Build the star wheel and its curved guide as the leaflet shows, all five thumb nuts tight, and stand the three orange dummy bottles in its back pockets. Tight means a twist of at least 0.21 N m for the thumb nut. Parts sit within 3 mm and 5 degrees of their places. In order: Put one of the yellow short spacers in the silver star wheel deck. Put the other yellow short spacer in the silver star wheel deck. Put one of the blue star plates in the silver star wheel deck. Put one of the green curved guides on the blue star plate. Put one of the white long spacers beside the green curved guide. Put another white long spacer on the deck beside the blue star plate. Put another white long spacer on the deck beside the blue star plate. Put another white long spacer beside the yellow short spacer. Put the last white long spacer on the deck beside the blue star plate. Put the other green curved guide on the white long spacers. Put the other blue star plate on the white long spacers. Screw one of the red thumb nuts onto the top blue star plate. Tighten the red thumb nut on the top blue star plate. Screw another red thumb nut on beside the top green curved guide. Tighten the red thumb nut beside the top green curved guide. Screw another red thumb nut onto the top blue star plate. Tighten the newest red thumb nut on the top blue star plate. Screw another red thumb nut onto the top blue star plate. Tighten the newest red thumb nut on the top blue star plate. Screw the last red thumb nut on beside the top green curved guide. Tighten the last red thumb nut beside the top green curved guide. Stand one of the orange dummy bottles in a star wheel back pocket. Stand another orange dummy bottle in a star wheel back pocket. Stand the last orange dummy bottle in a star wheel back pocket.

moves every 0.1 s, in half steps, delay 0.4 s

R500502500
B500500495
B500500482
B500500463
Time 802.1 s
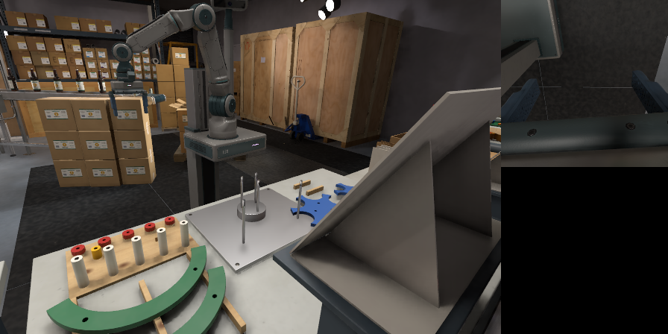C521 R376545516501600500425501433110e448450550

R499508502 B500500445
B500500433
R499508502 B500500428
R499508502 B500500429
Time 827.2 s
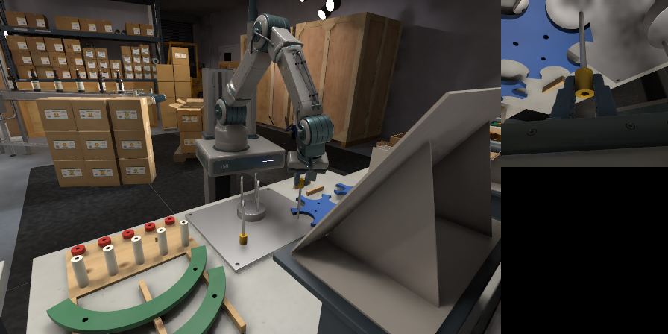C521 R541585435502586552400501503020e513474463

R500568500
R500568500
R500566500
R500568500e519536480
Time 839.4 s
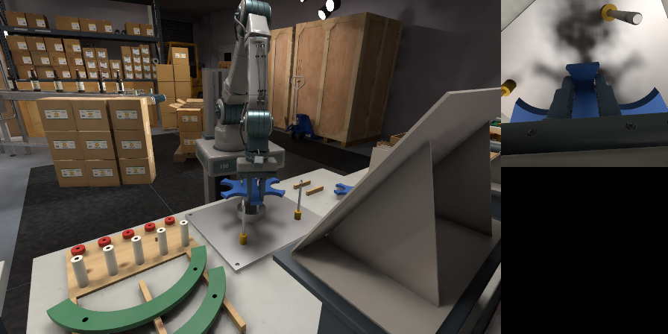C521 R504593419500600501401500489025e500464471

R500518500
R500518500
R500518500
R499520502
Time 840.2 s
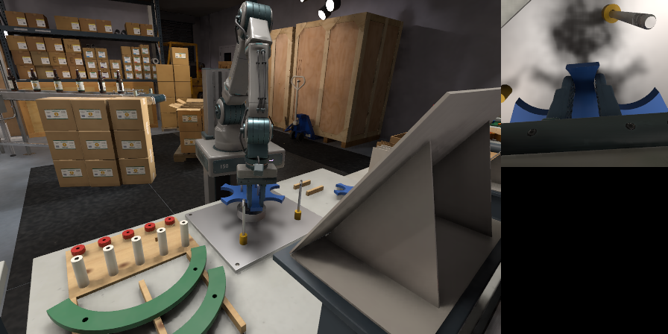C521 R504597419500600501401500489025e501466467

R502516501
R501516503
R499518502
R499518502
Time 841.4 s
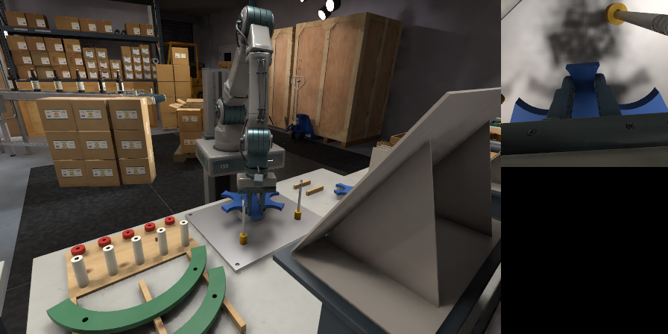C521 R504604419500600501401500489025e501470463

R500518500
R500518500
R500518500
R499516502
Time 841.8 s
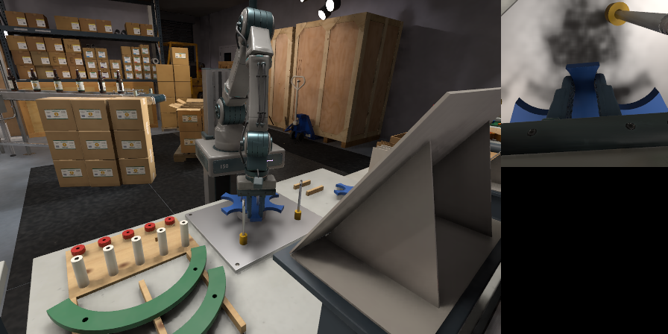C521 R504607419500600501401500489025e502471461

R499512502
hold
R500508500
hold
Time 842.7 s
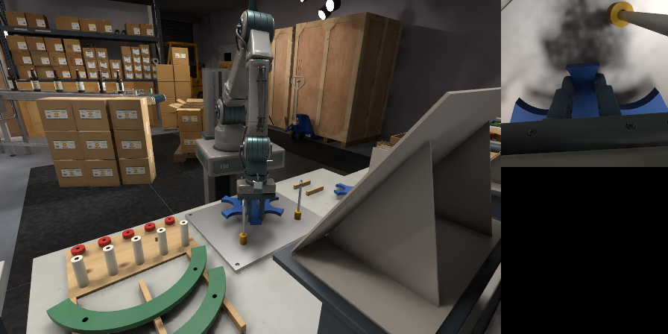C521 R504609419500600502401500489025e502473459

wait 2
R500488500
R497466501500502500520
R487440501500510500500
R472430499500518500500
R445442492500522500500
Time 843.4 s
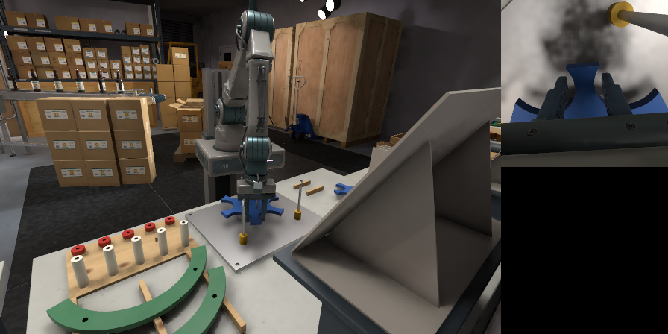C521 R504609419500600502401500489040e502473459

R424466490500522500500
R415490486500520500500
R417502476500520500500
R414510451500522500500
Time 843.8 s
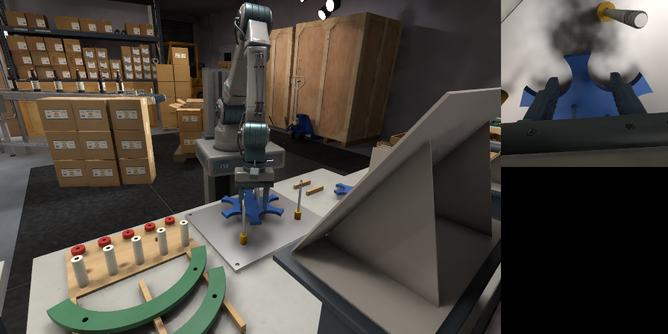C521 R501598419500600501400500495060e500466467

R413512422500526500500
R421514399500528500500
R435512386500530500500
R452514378499530502500
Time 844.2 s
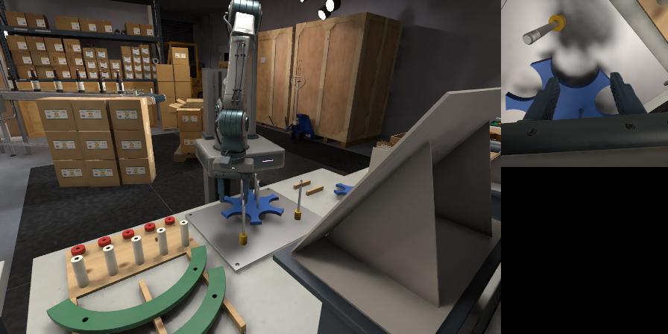C521 R486592416500600501401500510060e492464468

R460514373499530502500
R467516371497528501500
R469518372498530499500
R473528374498530499500
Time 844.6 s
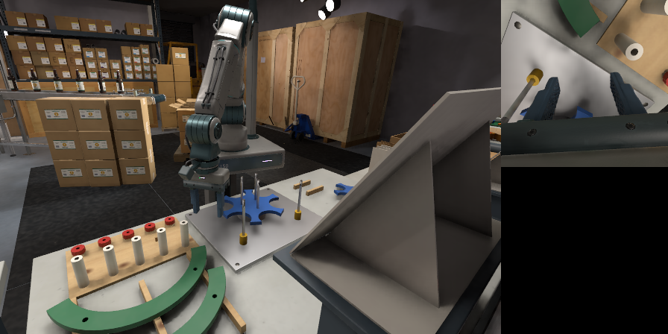C521 R470593397501600502404501529060e486472456

R476542377497530501500
R484560400497526501500
R487570427498522499500
R493562460498516499500
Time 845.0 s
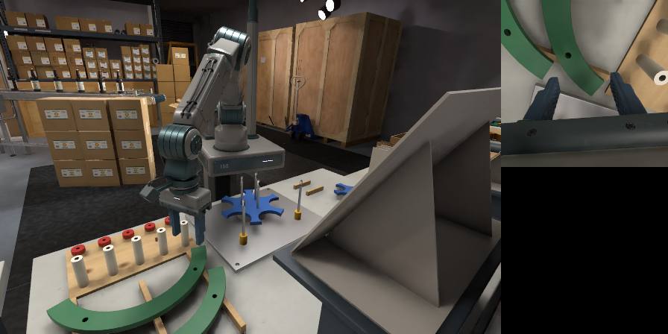C521 R462595372501600501412500548060e484489442

R497548481497510501500
R500528494
hold
hold
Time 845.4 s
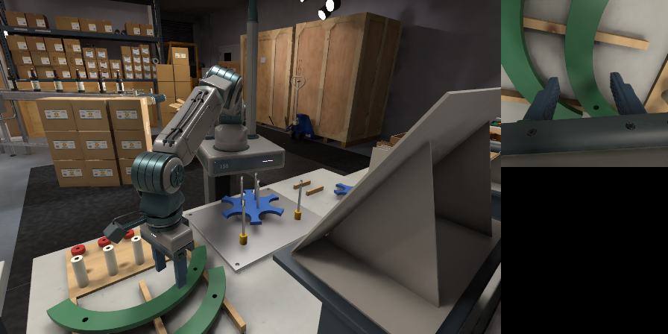C521 R458604351501600501423500564060e478515431

hold
hold
R502518501501500498500
R500530500
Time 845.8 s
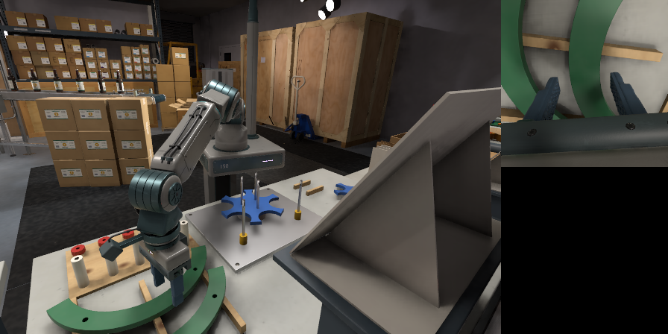C521 R458609349500600500426500567060e477521429

R500538500
R500534500500502500500
R500524500
hold
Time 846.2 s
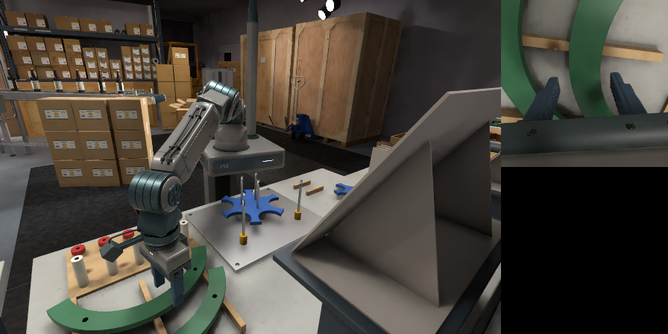C521 R458610349501600501426500567060e477521429

hold
R500506500500500500460
R500506500500500500460
R500508500500500500460
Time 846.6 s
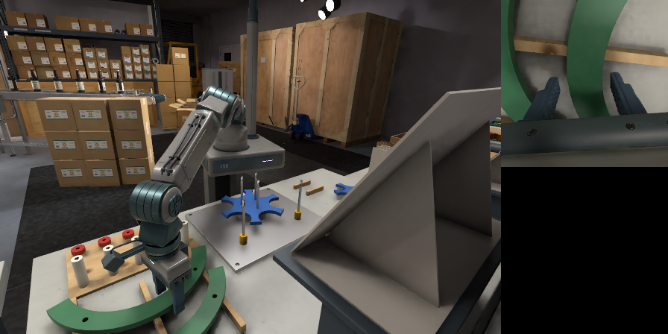C521 R458615349501600501426500568060e476525428

R500508500500500500490
R500508500500500500490
R500508500500500500490
hold
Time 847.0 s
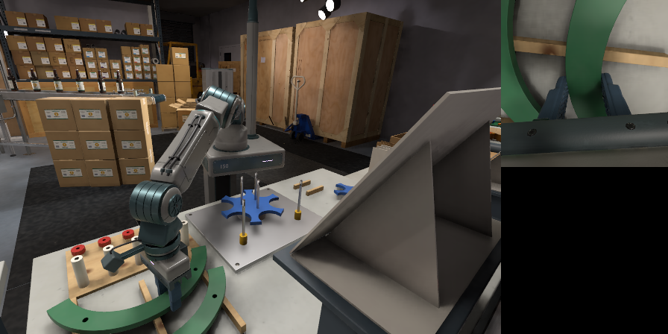C521 R458615349501600501426500568038e476525428

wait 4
R500486500
R499462502
R503434503
R507422509
R510428508
R509448510
R508476508
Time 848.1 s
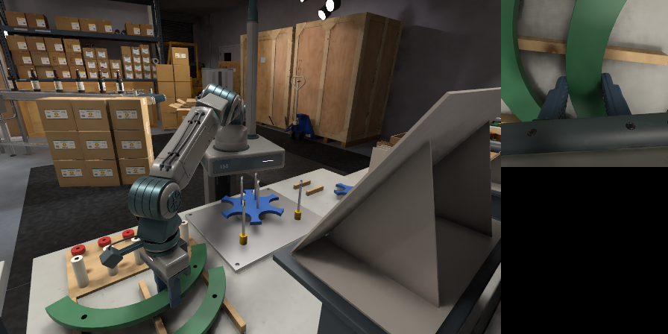C521 R458611349501600501426501568038e476522429

hold
hold
hold
hold
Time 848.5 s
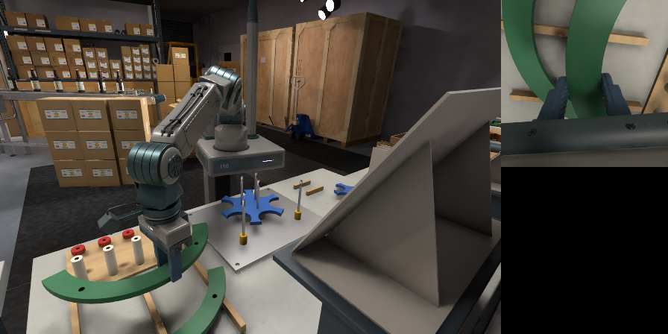C521 R459596350501600501426501568038e478511432

R500494500
R502480501
R511456511e519466512
R525440523
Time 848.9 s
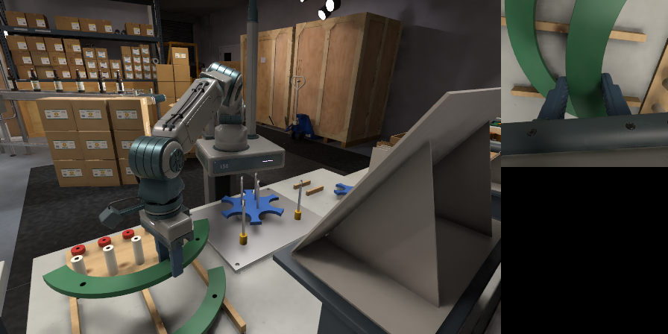C521 R460595351501600501426500568038e479510432

R548436542
R564446560
R577462569
R582472574
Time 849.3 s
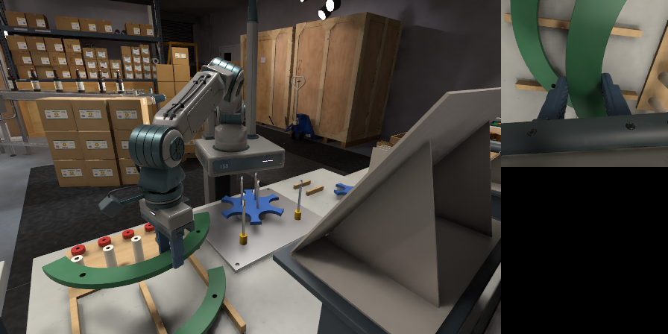C521 R461588352501600501426501568038e480507433

R584480574
R583484576
R583488576
R586488575
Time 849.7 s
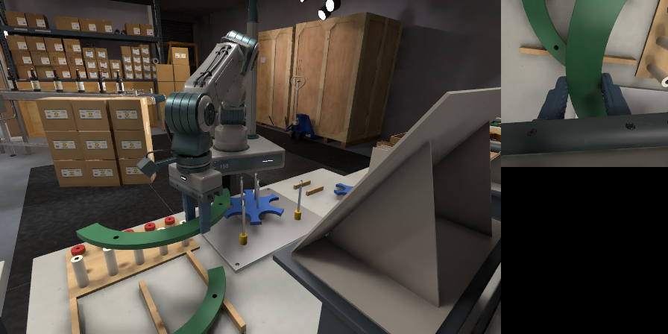C521 R474577363501600500426501568038e490490443

R586488575
R584488574
R583490576
R583490576
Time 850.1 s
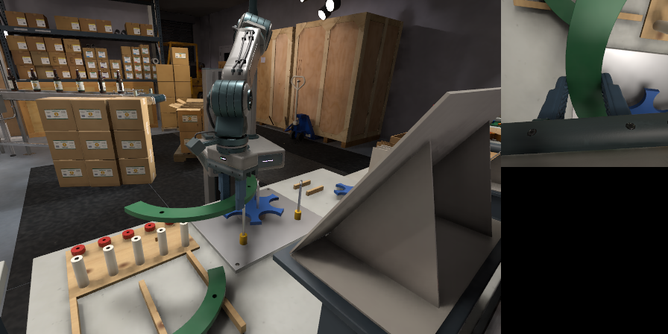C521 R491572379501600500426500568038e500476455

R586494575
R586502575
R582520574
R574536566
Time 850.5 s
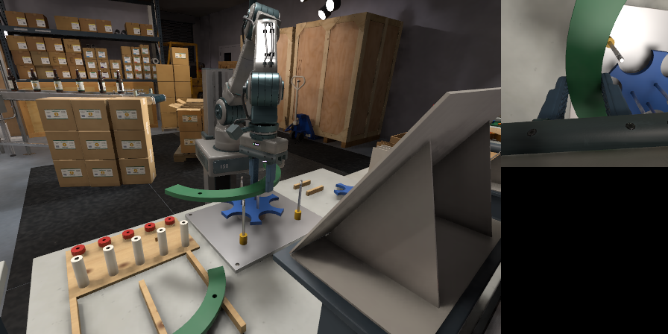C521 R509569394501600501426500568038e506467468

R552552546
R530560526
R511548511
R503528503
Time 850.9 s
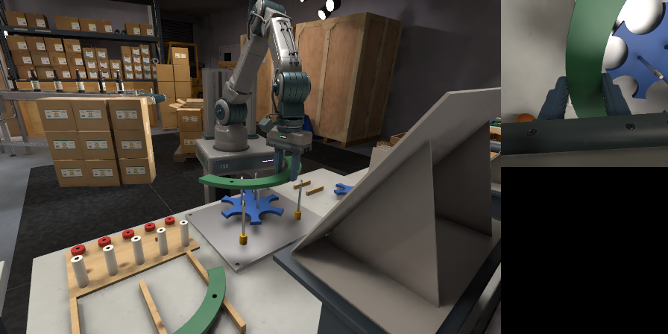C521 R526569409500600501426500568038e511462480

R498512499
hold
hold
hold
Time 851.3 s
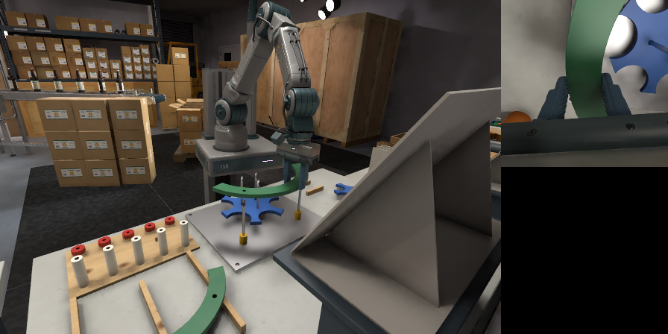C521 R531578414500600501426500568038e516464480

hold
R500510500
R500514500
R500516500
R499518502
R499518502
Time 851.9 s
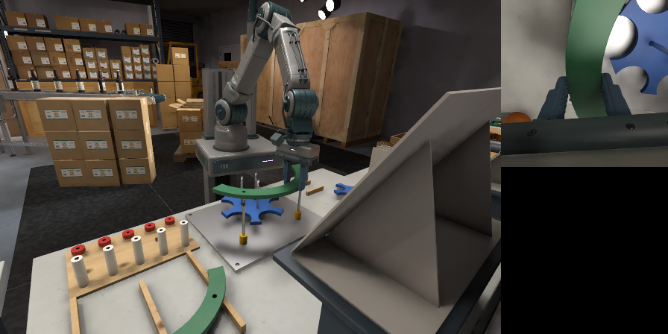C521 R531578414500600501426500568038e516464480

R500518500
R500518500
R500518500
R500516500
